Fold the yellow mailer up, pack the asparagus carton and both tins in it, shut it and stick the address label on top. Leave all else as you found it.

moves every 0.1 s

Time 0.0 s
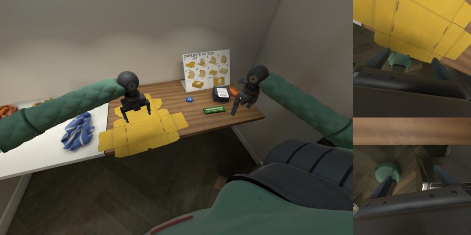C547 R592633384500600500588500547110e673604291 L452633373500600500588500547110e354586293

R500498498 L500498498
L500499498
L501499498500499499500
L504500497499498497500
L507500496498497496500e504502503
L510500495498496494500e503500503
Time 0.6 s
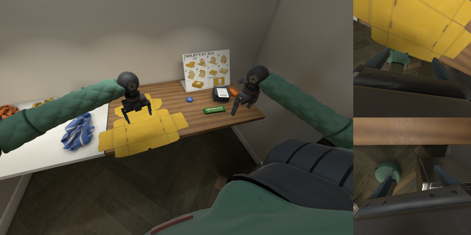C547 R592633384500600500588500547110e673604291 L454634373504600498587497550110e354587293

L513500494497495492500e503503502
L516501492496493491500e503506501
L518499492495492489500e503505501
L521498491494490487500e504507501
L523497490492489486500e504509500
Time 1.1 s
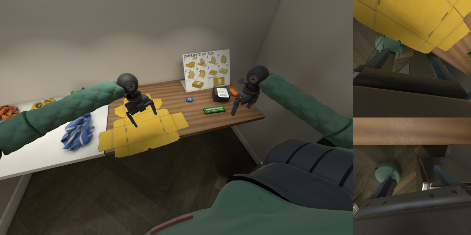C547 R592633384500600500588500547110e673604291 L464634369524597491577487563110e354588292

L526495490491487485500e504510500
L528493490489485483500e504509500
L529490491487484482500e504510500
L530486492486483482500e504510500
L531482493484481481500e504512499
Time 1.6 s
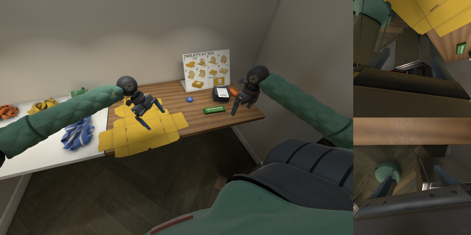C547 R592632384500600500588500547110e673604291 L479629365555582482551484585110e354592291

L530479495481480480500e504512498
L529475497478479479500e505513498
L526472500476479479500e505514498
L523469504473478479500e504514497
L520467509470478478500e504514497
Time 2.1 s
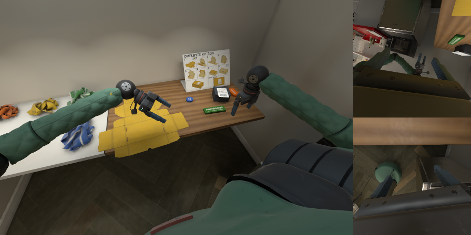C547 R592633384500600500588500547110e673604291 L493616366587547482513514598110e355598288

L514465515468477478500e504513497
L508464523466476478500e503513496
L500465532464475478500e502511496
L491468541462475478500e502508497
L482473548460474477500e500505497
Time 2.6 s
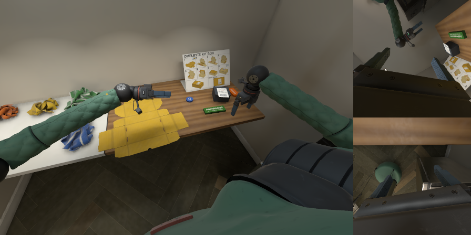C547 R592632384500600500588500547110e673604291 L495601380600509504491566574110e354601285

L474479553459474477500e499504497
L467487555458474477500e499504497
L460493557456474475500e499503497
L454503555456474475500e499503497
L448513553455474474500e499503497
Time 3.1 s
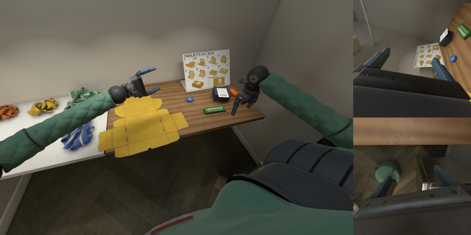C547 R592632384500600500588500547110e673604291 L475596412583490555514599496110e351601282

L446522547457475474500e499502497
L444531542456475473500
L443539534456474472500
L444544525457474473500
L445550516458474474500
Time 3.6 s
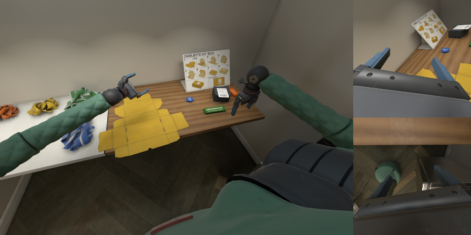C547 R592633384500600500588500547110e673604291 L447616431550515585569553450110e349602279

L447550508460474476500
L449550501462474479500
L454541496466476485500
L458534492470479490500
L461525489473481494500
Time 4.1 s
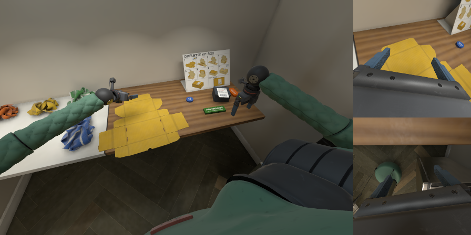C547 R592633384500600500588500547110e673604291 L423639431524556579596500470110e347600277

L464521485474482496500
L467518481475483497500
L471516478477484497500
L473512476477485497500
L477508475479487498500
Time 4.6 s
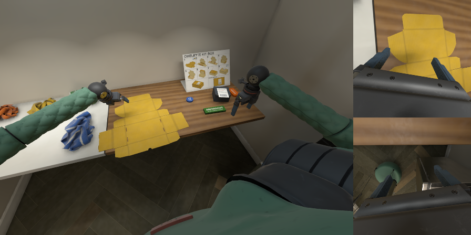C547 R592633384500600500588500547110e673605291 L407648421509585553599488503110e345595278

L480506474480488498500
L483504474481489499500
L485501474482490499500
L487499476484492499500
L488498477485493499500
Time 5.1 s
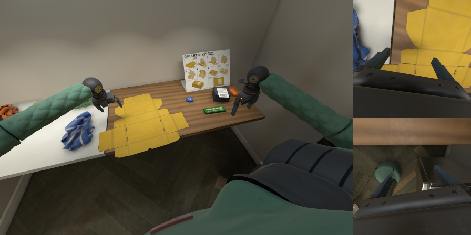C547 R592633384500600500588500547110e673605291 L399651408504597524596490525110e344591279

L489496478486494500500
L490495480488496501500
L489494482490497501500
L490494484492498501500
L492494486493498501500
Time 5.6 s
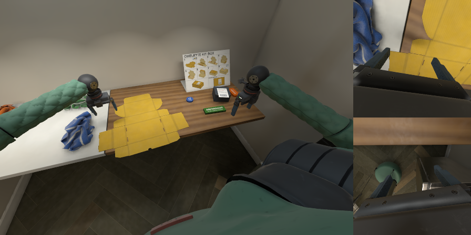C547 R592633384500600500588500547110e673605291 L394649400502600507595496532110e343588279

L493495489494499502500
L494496491495499501500
L496497493
L498497496499500500500
hold
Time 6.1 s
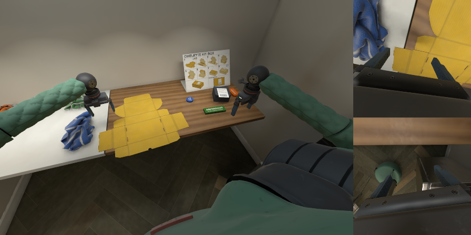C547 R593633384500600500588500547110e674605291 L392647396500600500594500533110e342586278

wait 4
L499498497
hold
hold
L500498498
hold
hold
hold
R498498499
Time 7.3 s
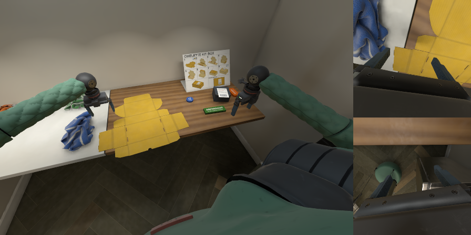C547 R593633384500600500588500547110e673605291 L392647396500600500594500533110e342586278

R497499499
R495499499
R494499500500500501500e498499510
R492498500500499501500e497500512
R491499500500499501500e497498513
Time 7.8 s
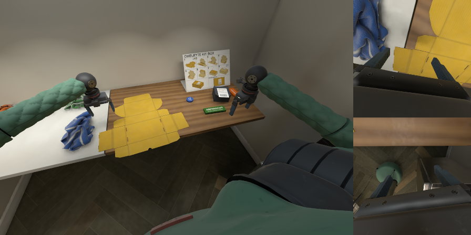C547 R590633385499600500588501547110e673605293 L392647396500600500594500533110e342586278

R490499501e497497514
R488499501500500501500e496498515
R487498501500499502500e495499516
R486499501e495498516
R485498502500499502500e495498518 Le507504506
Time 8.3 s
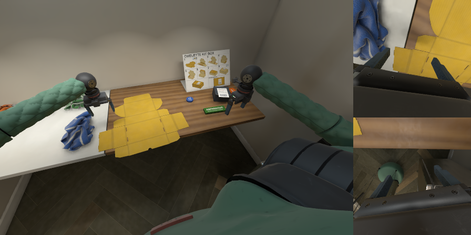C547 R584633386497600499587503549110e671606297 L392647396500600500594500533110e342586278

R483498502e494498519
R482499502500499502500e494498520
R481498502e494497520
R481497502500499502500e493497520
R480497502e492497521
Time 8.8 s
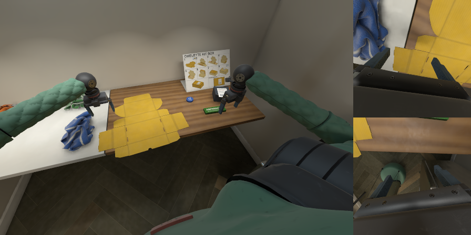C547 R575633388494600499587505550110e668606305 L392647396500600500594500533110e342587278

R480497502500499502500e492497522
R479497501e492496522
R479496501500499501500e492495522
R479495501500499501500
R480496501500499502500
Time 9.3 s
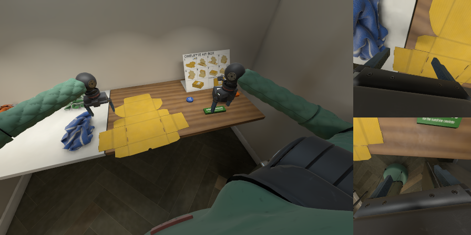C547 R564632390493600499586507551110e665604314 L392647396500600500594500533110e342587278

R480495501
R480495501500499501500e490494523
R480494501e490492524
R481494501e491493522
R482494501e491495520
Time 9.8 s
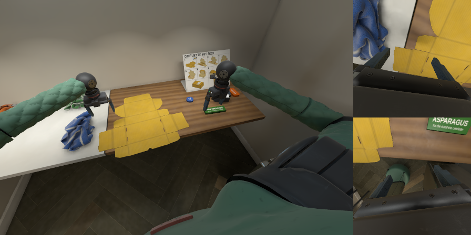C547 R553630392491600498585508552110e661600323 L392647396500600500594500533110e342587278

R483494501e490495520
R484494500e490495519
R485493500e489495519
R486493500e489495518
R487493500e489495517
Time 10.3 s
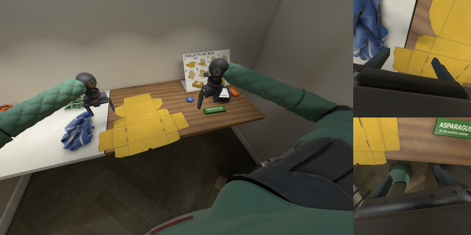C547 R545628393491600498585508552110e658594332 L392647395500600500594500533110e342587278

R488494500500501500500e489495517
R490494500500501499500e490495516
R490493501501501499500e490495516
R491493501501501499500e491496514
R493494500500502499500e492495513
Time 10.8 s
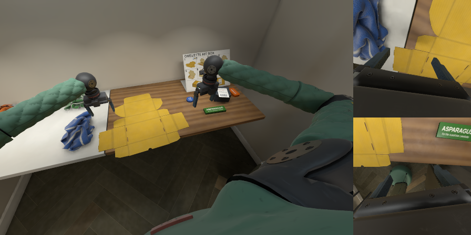C547 R540626394493600499586506551110e656587338 L392647395500600500594500533110e342587278

R494494500500502499500e492492513
R495494500500502499500e492494512
R496494500500502499500e494495510
R497494500500502499500e492494511
R497494500501502499500e493494510
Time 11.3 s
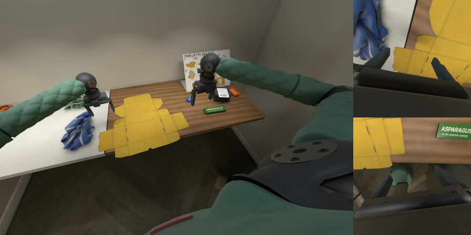C547 R537623394495600499588505548110e655580343 L392647395500600500594500533110e342587278

R498495500501503499500e494494509
R499495500500503499500e495494508
R500495500500503499500e494495508
R500495500e495495507
R501495500500502499500e495495507
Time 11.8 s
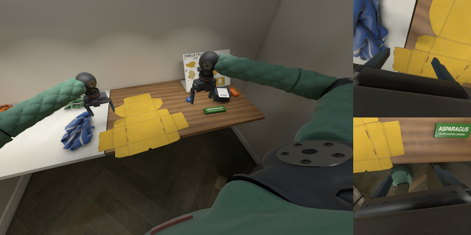C547 R537622395497600500590503544110e655573345 L392647395500600500594500533110e342587278

R501495500500503499500e496496506
R501496500500503499500e496496506
R501496500500503499500e496497506
R502496500e496498505
R502496500501502500500e497497504
